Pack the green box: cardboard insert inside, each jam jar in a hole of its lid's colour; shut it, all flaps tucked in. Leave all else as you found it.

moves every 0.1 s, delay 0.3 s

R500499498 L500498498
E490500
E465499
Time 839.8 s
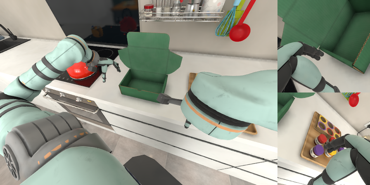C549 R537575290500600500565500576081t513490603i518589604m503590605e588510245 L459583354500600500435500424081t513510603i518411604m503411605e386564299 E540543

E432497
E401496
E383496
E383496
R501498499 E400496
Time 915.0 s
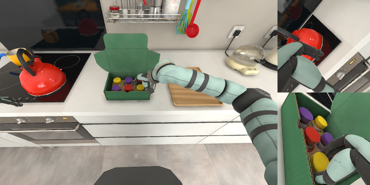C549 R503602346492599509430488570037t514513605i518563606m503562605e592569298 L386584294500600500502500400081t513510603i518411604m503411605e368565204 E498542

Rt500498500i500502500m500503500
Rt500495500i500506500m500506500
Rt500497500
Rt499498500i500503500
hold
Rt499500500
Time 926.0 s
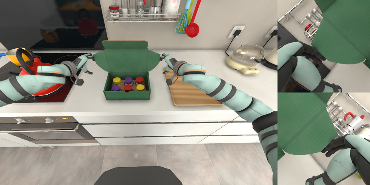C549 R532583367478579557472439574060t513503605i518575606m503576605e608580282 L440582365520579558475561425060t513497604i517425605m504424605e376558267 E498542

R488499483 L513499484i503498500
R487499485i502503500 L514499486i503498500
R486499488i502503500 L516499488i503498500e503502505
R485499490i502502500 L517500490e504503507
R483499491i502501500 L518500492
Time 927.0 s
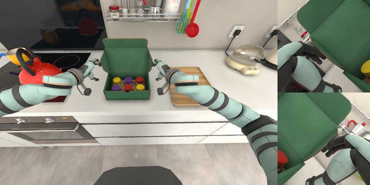C549 R521583354478579557472438574060t513503605i518576605m503576605e602586283 L452582353520579558475562425061t513497604i519423605m504424605e376562268 E498542

R502498500500499501500i500496500m500497500 L498498500499501500500t500497500i500503500m500503500
R515495505496496504500t500506499i500494500m500495500 L485495503496505496500t500495500i499506500m500505500
R528491509491492508500t500508500i500494500 L473491507492509492500t500495500m500505500
R528487513489490510500t500503500i500494500m500495500 L474488511490510490500t500495500i500505500m500505500
R521486515490490510500i500499500m500499500 L483488514489511489500t500499500i500501500m500501500
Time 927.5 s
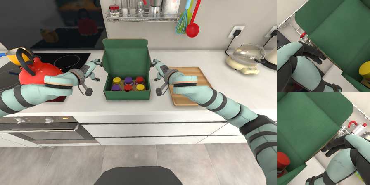C549 R520583354477579557472438573060t513503605i518575605m503575605e602587283 L453582353520579558474561425059t513497604i518425605m504425605e376561268 E498542

R512488515492492508500t501511499i499492500m500496500 L493491512490510491500t500488499i500508499m500504499e510448513
R507490513493494507500t500501500i500499500m500498500e502489503 L493488514495505492500t502473495i499518497m500509498e517444515
R505492511494494506500t500506500i500495500m500497500e501481505 L492488516498502492500t500498500i500502500m500501500e523447517
R503492510494494506500t500498500i500502500m500499500e501476507 L494488512495504493500t499508501i500494501m500499501e529451519
R502488514492493508500t500499500e495481511 L497488511491508493500e533461523
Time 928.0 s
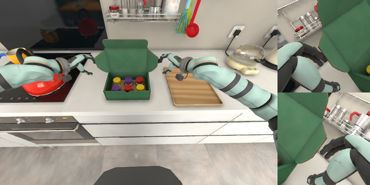C549 R531578361455582536468448579042t513513605i518566605m503568605e614571281 L443578360545582536469552420040t513486604i518435605m504432605e377534267 E498542

R498486517490491510500 L501487514489510492500e533477527
R491485518490490510500 L508486517489510491500e530492529
R485486516490490510500 L513487516489510490500e526504529
R482486513490490511500 L516488514490510489500e523511526
R482487506491491510500 L517489507491509490500e517514521
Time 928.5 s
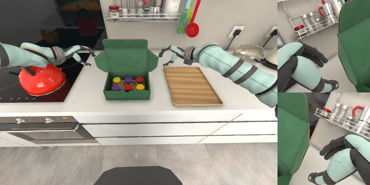C549 R531573368441579519465454581042t513512605i518567605m503567605e612562285 L441572367559578522468547418042t512488605i517433605m504433605e390517276 E498542

R484491493495495506500 L516492494495505494500e504508508
R485495483 L516495485e494501496
R483497482500500500500 L519496484e494499494
R479497488 L521497489t501500500
R477499496 L523499496
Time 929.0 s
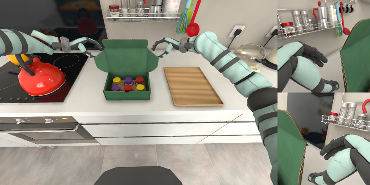C549 R522567372427569496458461582042t513512605i518567605m503567605e600565293 L450566371573569498461538416043t512488605i517433605m504433605e399520285 E498542

R479501497t501500500 L521501498
R488504489 L513504490t502499500
R496508481t502501500 L505507481500500500500t502498500
R500510477t502501500 L502510477
R500512478t502501500 L501512478t502499500
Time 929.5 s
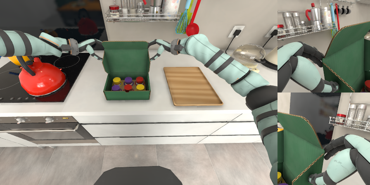C549 R512567368428569496458461582044t512510605i518567605m503567605e598564295 L461566367573569498461539416044t512490604i517433605m504433605e398519285 E498542

R500515480t502501500e510504492 L501515481
R501517483 L500517483
R502518485 L499518485
R504519487 L497519487
R505521490 L495520490
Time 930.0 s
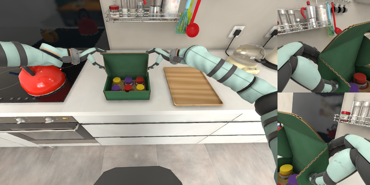C549 R511574357427569496459461582043t512512604i518567605m503567605e606566289 L462573356573569498461539416043t513488604i517433605m504433605e390522279 E498542

R505519494 L495518494
R503511497 L498510497
Ri500498500m500498500 L500502499
Rt499500500 Lt499499500
Rm500497500
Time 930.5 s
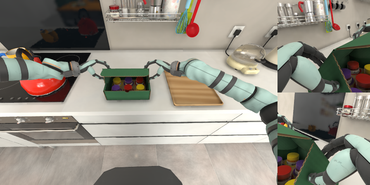C549 R513584352427568496459461582044t513512604i518568605m503569605e609570286 L460583351573568498461539416045t513489604i517432605m504432605e387528278 E498542

L500498500498500500500t499504500i500496500m499496500
R500499499m500496499 L499496505491498499500t500510500i500491500m499489499
Rm500495499 L497495509485496498500t500515500i500486500m499483499
L497493510484496498500t500513500i500487500m500487500
Ri500498500 L497493510484496499500m501494500
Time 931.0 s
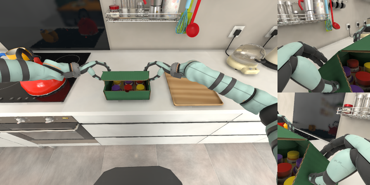C549 R513585352427569496459461582044t513512604i518568605m504569605e609571285 L460584352573568495463534414051t513492605i517428605m503428605e388527279 E498542

L497493510483496499500e518490512
Rm499494499 L497494510483496499500e515496511
Ri499498500 L498496509484496500500e516496511
L500497509484496501500e519496513
Rm499494500 L502498509484495502500e519497512
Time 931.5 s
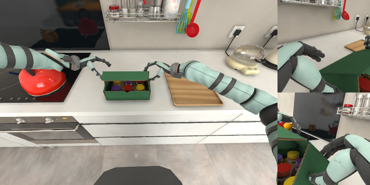C549 R513585352427569496459461582044t513512604i518567605m504569605e609571285 L458581357576562481469509405077t513505604i517415605m504416605e395521283 E498542

L503500509484495503500e520499512
L504500509484495504500e520502514
Ri500501500 L504500509484495504500e520503513
Rm500495499 L504501507484495503500e521506515
L508503507484495504500e526506515
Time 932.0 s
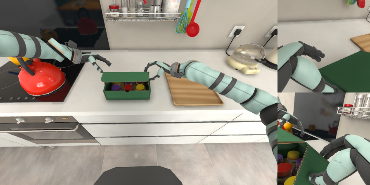C549 R513585352427569496458461582042t513512604i517566605m503567606e609571285 L458580362576557469477478405077t513505604i517415605m504416605e405518289 E498542

L519506508484496506500e533510518
L529509508485497507500e539513518
L533511506486498507500e544516518
L524508503491499505500e532515512
L510502500e514509507
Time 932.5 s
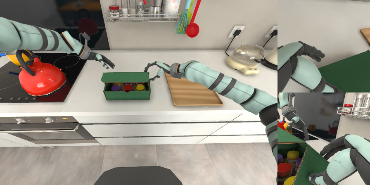C549 R513585352427569496458461582043t513512604i517567605m503567605e609571285 L466584368574552457490445417077t513505604i517415605m504416605e422522298 E498542

L501498498
Rm500496499
Rm500496499
hold
hold
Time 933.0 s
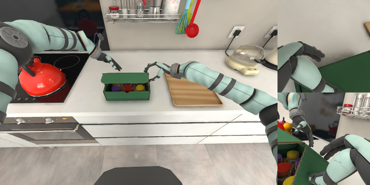C549 R513586352427569496459461582042t513512604i517567605m503566605e609571285 L472587369572551453493438422077t513505604i517415605m504416605e430525301 E498542

Rm500497499 L499499498
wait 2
L502500498499502494500
L506503497499503489500e491524505
Rm500497500 L507505497500504488500e490528505
L506504497500504488500e492529505
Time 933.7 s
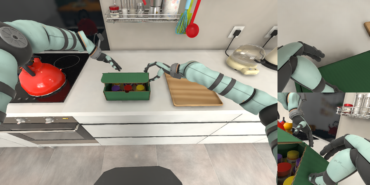C549 R513586352427569496458461582042t513512604i517567605m503566605e609571285 L472587369572551453493438421077t513505604i517415605m504416605e430525301 E498542

Rm500498500 L507504496500503488500
R502498497499500499500 L507505495500502490500
R517492490498501493500 L507505494502501494500
R530486483498501486500 L506506492504501498500
R524486479497501483500m500499500 L504503493
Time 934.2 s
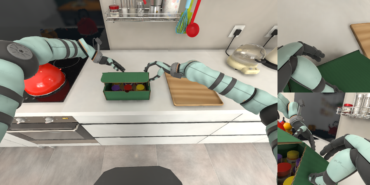C549 R513585352427569496459461582042t513512604i517567605m503566605e609571285 L476589367578535448475441423077t513505604i517415605m504416605e425536303 E498542

R511488478496501482500m500502500 Lt497499500
R503490479497502481500
R500491479497502481500 Lt496499500
R499491478496502481500 L500500498501499501500t495498500
R498492476496502481500
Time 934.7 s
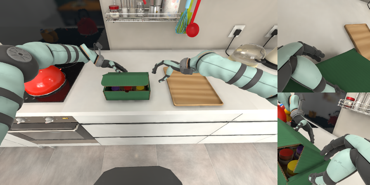C549 R523581344445583493453476585042t513512604i517567605m503565605e616556281 L478591366579532447470445422078t515506604i517415605m504416605e423538303 E498542

R494493472497501482500 Lt494497500
R489493468497501482500 Lt494497501
R480495461496502482500 Lt493497501
R472497457497502483500 Lt494496501
R464498460499501486500 Lt494496500
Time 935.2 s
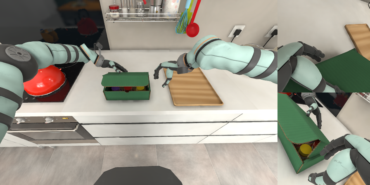C549 R523578331477597490452498588043t513512604i517567605m503567605e613541284 L478591366579532448471445422079t515507604i517415605m504416605e424537303 E498542

R458500467501501489500
R453502480504501496500
R450503493507501502500
R456504501507500504500 Lt494497500
R466504504505500504500
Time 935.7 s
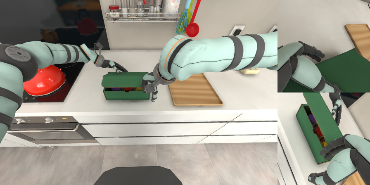C549 R508577311505599487456513589042t513512604i517567605m503567605e591526297 L478591366579532448471445422078t513506605i517415605m504416605e424537303 E498542

R482502503
R495500501 L500500498
R500499500
Lt493496500
R500500500501500501500
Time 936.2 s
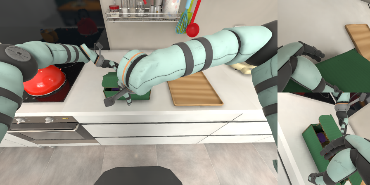C549 R488580311502600497457504590043t513512604i517567605m503567605e571526304 L479591366579532448471445422077t513506604i517415605m504416605e424537303 E498542

R501507506505500502500
R501515512509500504500
R501520514511500505500m499504501
R501521514512501506500m499508502 Lt493499500
R501520516513501507500m499510502
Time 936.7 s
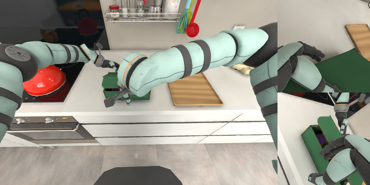C549 R488581312500600500457500590041t513512604i517567605m504564604e571528305 L478591366579532448471445422076t513505604i517415605m504416605e424537303 E498542

R501517518514500507500m499511501
R501515519514500507500m499509501 Lt494499500
R500512519513500506500m499509501 Lt495499500
R500506513508500504500m499509501
Lt496500499
